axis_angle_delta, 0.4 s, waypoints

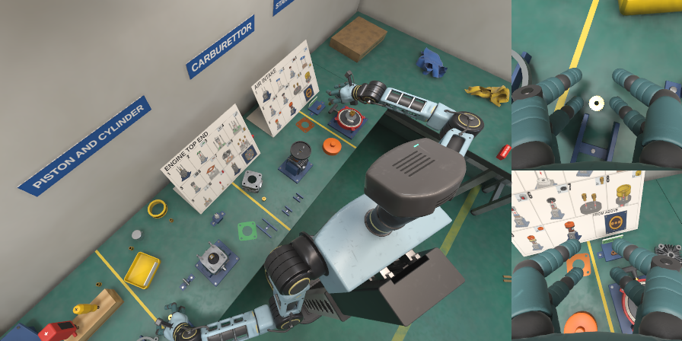R 602 -378 252, 74 7 -67, 9 -100 0, 32, tips 19 -24 131, 19 24 131, -19 24 131, -19 -24 131. L 165 654 36, 55 39 -74, 57 -82 0, 31, tips 19 24 131, 19 -23 131, -19 -23 131, -19 23 131. Base. Camera 56 337 1144, 38 -22 -90, -49 -87 0

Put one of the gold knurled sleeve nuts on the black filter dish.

right position: 0.0 0.0 0.0; gripper: 3.2; thumb: 0.0 0.0 0.0; index: 0.0 0.1 0.0; middle: 0.0 0.0 0.0; ring: 0.0 0.0 0.0
left position: 0.0 0.0 -0.2; rotation: 0.05 0.71 0.70 0.1; gripper: 1.8; thumb: 0.0 -1.0 0.0; index: 0.0 0.5 0.0; middle: 0.0 0.5 0.0; ring: 0.0 -0.5 0.0
base: 0.0 0.0 0.0
